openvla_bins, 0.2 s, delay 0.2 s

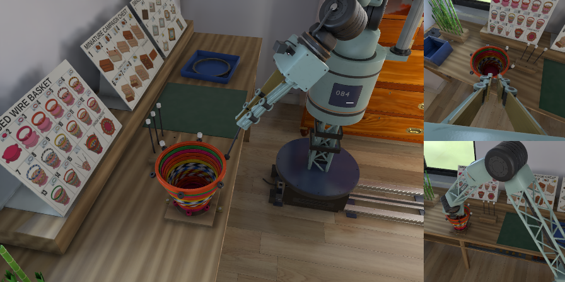R 92 -61 898, -62 66 43, -7 -59 81, 13. Base. Camera 859, 0 -75 -66

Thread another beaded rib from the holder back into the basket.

123 140 136 128 128 128 1 128 128 128
